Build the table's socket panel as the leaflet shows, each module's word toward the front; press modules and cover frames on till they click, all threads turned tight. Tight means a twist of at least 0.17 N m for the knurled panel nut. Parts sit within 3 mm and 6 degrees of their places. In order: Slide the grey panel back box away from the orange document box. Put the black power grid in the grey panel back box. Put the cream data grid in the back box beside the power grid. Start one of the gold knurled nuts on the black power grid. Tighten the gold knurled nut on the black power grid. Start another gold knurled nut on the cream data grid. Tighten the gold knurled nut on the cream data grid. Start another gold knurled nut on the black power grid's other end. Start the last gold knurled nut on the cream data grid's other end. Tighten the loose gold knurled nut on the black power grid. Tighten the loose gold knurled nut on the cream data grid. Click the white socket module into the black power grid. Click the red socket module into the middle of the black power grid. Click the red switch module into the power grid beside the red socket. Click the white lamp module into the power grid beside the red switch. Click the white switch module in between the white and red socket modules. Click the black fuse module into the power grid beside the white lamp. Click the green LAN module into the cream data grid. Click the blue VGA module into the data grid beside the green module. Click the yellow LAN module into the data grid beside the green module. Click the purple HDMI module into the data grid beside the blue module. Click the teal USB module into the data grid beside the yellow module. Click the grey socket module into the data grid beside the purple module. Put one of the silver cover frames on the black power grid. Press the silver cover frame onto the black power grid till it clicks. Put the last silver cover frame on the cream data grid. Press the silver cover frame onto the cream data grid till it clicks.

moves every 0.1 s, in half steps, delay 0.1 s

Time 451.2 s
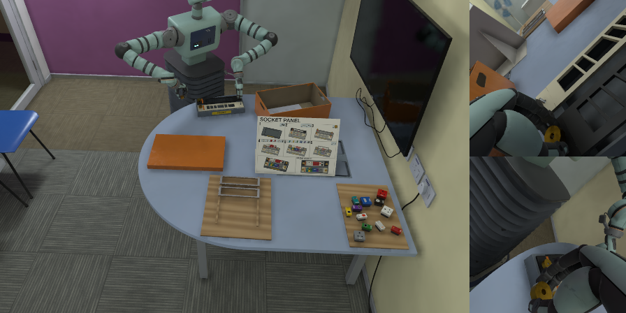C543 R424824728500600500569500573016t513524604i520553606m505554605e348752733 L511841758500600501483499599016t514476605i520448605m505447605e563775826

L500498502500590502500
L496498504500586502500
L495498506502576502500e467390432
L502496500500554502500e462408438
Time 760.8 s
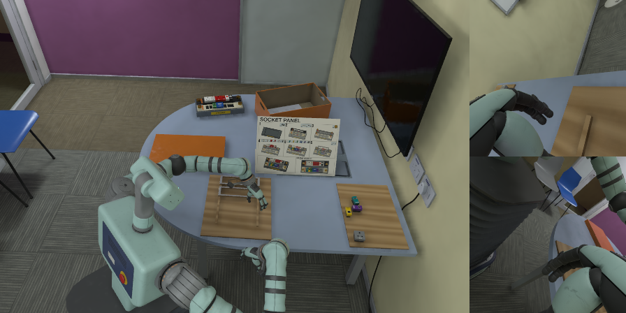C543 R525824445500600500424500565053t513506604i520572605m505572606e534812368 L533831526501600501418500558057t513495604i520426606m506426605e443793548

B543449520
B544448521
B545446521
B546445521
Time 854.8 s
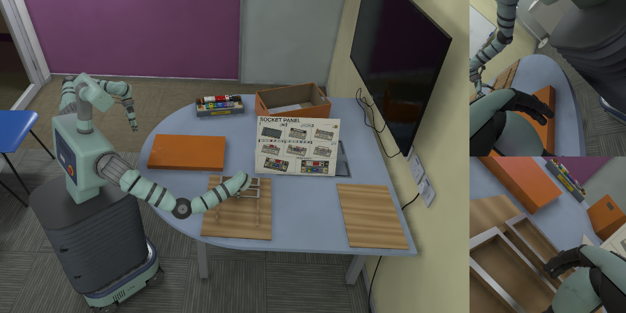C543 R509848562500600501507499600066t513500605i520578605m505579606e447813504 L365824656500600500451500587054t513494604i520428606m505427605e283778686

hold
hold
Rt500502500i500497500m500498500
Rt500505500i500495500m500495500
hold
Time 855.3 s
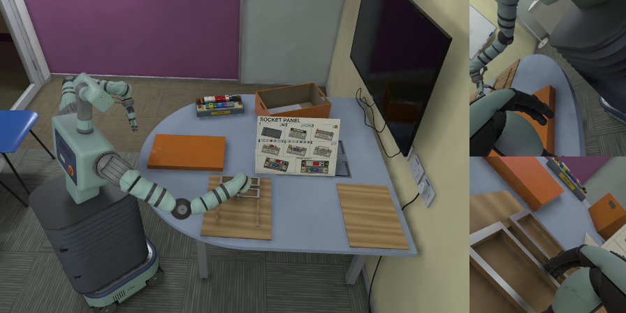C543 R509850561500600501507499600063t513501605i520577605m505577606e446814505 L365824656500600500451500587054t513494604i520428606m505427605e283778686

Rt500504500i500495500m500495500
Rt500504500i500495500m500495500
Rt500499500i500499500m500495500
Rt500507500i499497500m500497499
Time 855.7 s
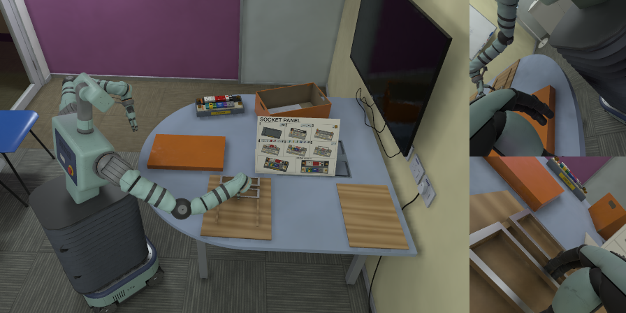C543 R509850561500600501507499600055t513504605i520572605m505572606e446814505 L365824656500600500451500587054t513494604i520428606m505427605e283778686

Rt501523498i499490500m500491498
Rt502537492i499483498m500485496
Rt503539491i499481498m500482496
Rt503539490i498479497m499480495
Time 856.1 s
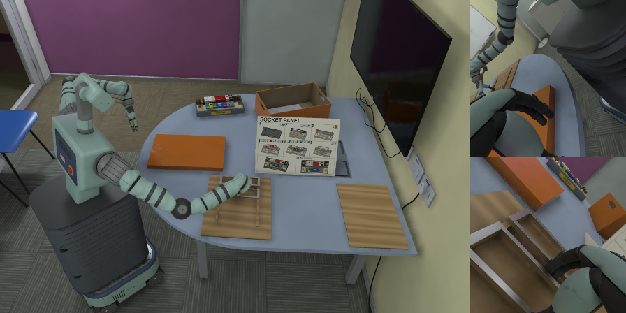C543 R509850561500600501507499600052t513507605i520571605m506572605e446814505 L365824656500600500451500587054t513494604i520428606m505427605e283778686

Rm499480495
Rt503539489
hold
hold
R498480500
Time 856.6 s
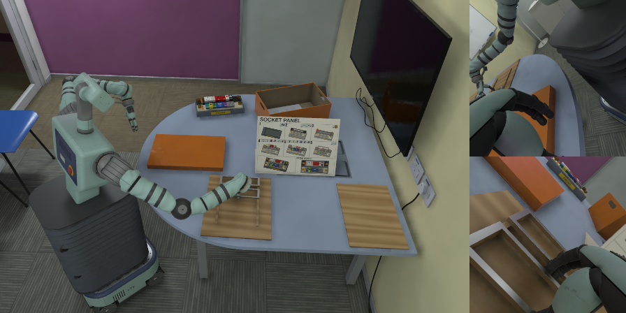C543 R509850561500600501507499600051t513507605i520571605m505571605e446814505 L365824656500600500451500587054t513494604i520428606m505427605e283778686

R498458500
R496438500
R496424498
R498416498
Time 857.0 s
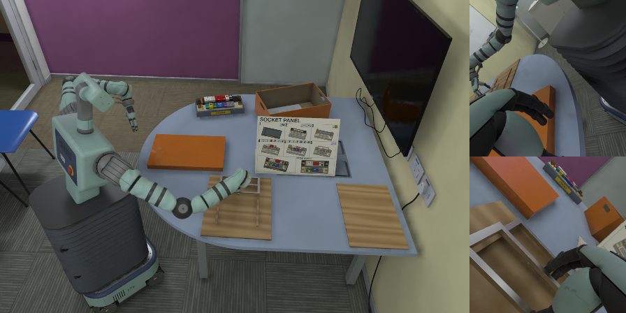C543 R509841561500600501507499600051t513507605i520571605m505571605e448811503 L365824656500600500451500587054t513494604i520428606m505427605e283778686

R498414500500500500500
R498416500
R498420500
R498434500
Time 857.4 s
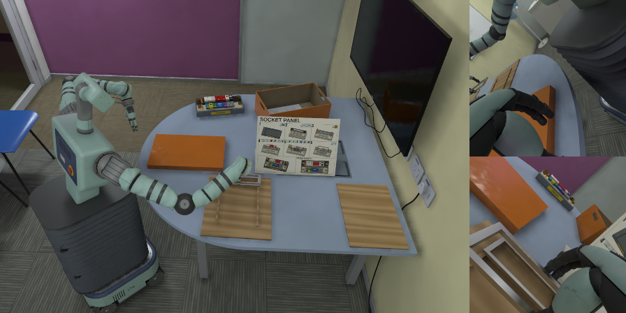C543 R509823561500600501507499600051t513507605i520571605m505571605e451802501 L365824656500600500451500587054t513494604i520428606m505427605e283778686

R498454498e509482509
R498476498
R498490500
hold
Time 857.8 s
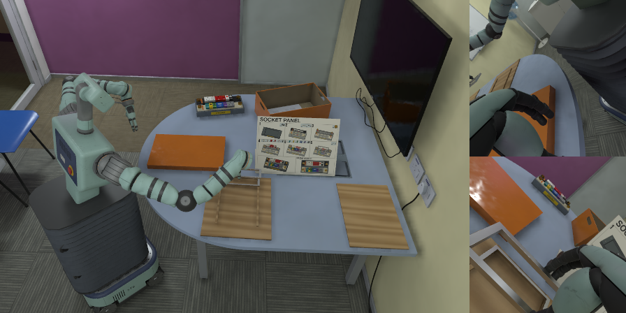C543 R509815561500600501507499600051t513507605i520571605m505571605e453797502 L365824656500600500451500587054t513494604i520428606m505427605e283778686

hold
hold
B500506502
B501517505
B503529507
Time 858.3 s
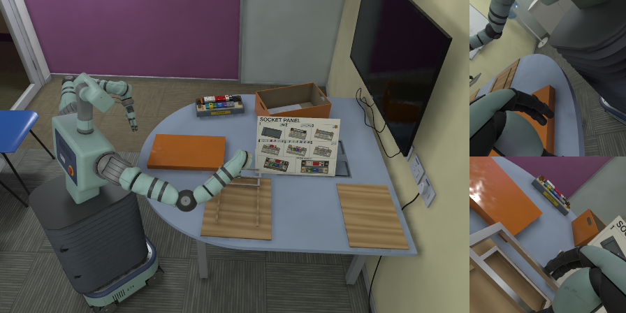C543 R508816564499600501506499600051t513507605i520571605m505571605e451797505 L363823657500600500450500587054t513494604i520428606m505427605e280778688

B503540510
B503549513
B504556515
B505561516
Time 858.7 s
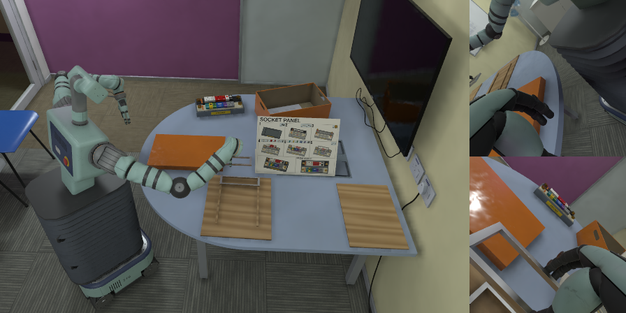C543 R497815585500600501503499600051t513507605i520571605m505571605e444797520 L349824674500600500448500585054t513494604i520428606m505427605e268778699

B504563517
B504563517
B504561516
B504556515
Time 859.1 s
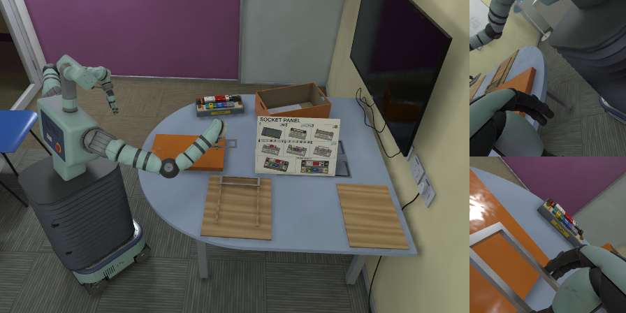C543 R479815616500600501498499600051t513507605i520571605m505571605e430797548 L326824697500600500443500582054t513494604i520428606m505427605e245778718

B504549513
B503540511
B502530508
B501518505
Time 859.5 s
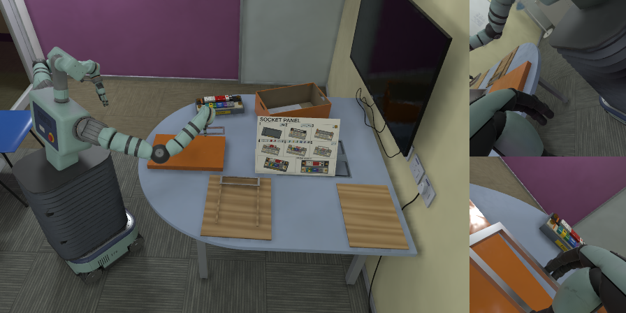C543 R464815639500600500494500600051t513507605i520571605m505571605e417797570 L309824714501600499440501580054t513494604i520428606m505427605e226778732

Rt502538489 B502507502
B508503502
B519505505
B530508509
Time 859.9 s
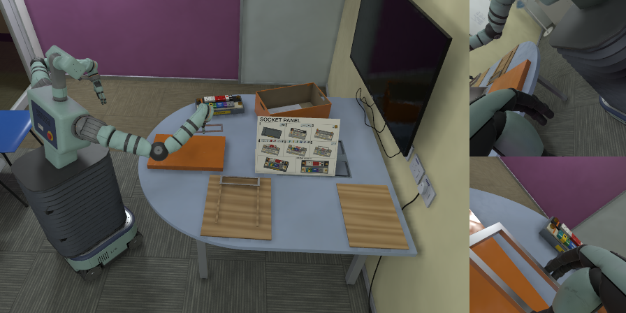C543 R463815643500600501493499600051t512507604i520571605m505571605e415797576 L307823717500600500439500580054t513494604i520428606m505427605e222779736

B540512512
B548515515
B554517516
B558518517
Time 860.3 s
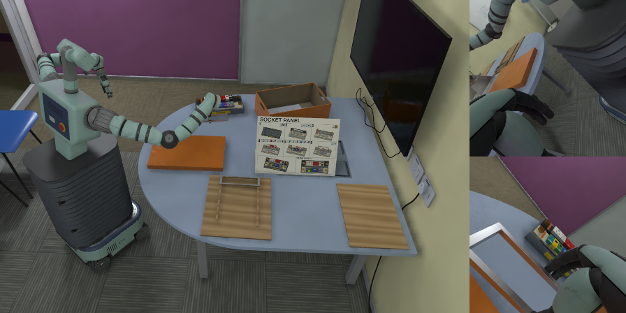C543 R470815670500600501489499599051t512507604i520571605m505571605e424797598 L311824737500600500436500577054t513494604i520428606m505427605e225779750

B559519518
B558519517
B553517516
B547515514
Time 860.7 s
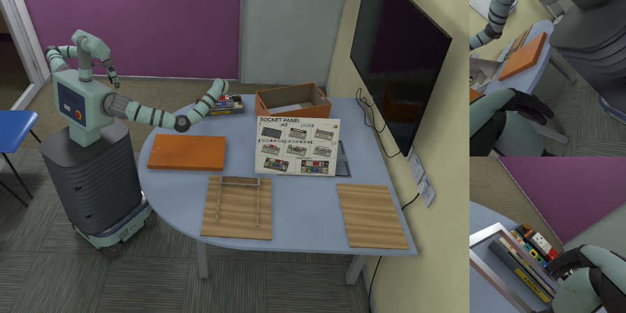C543 R478815704499600501484499599051t512507604i520571605m505571605e435797629 L316824763500600500432500574054t513494604i520428606m505427605e229779771

B539512512
B529509509
B517505505
hold
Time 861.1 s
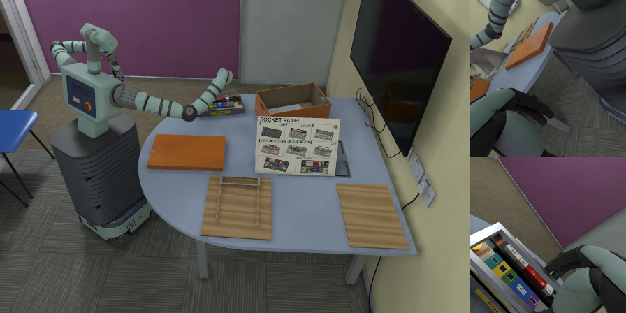C543 R482815725499600500481500598051t512507604i520571605m505571605e442797650 L317824778500600500430501571054t513494604i520428606m505427605e231778785

hold
hold
hold
hold
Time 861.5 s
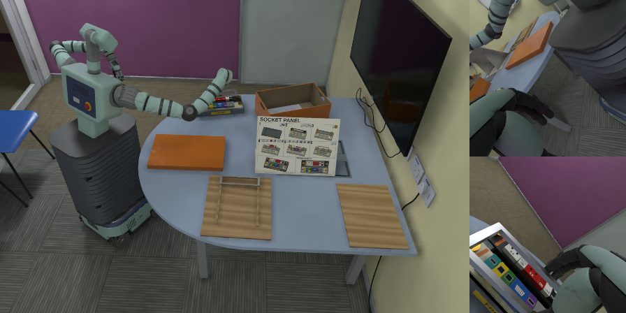C543 R481815724500600501481499598051t512507604i520571605m505571605e443797652 L317824778500600500430500571054t513494604i520428606m505427605e231778786

hold
hold
hold
R495504514
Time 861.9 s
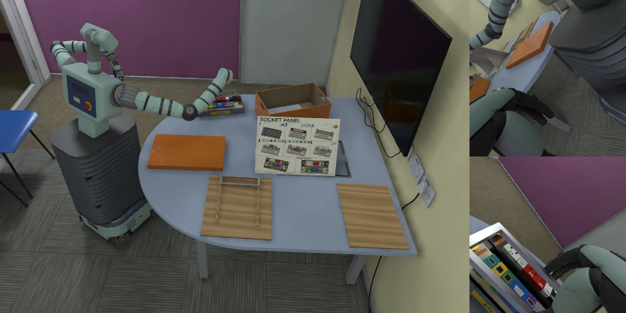C543 R482815725500600501481499598051t512507604i520571605m505571605e443797653 L318824778500600500430500571054t513494604i520428606m505427605e231778786

R492518537500502500500
R490530559
R488536573500502500500
R488542579500504498500
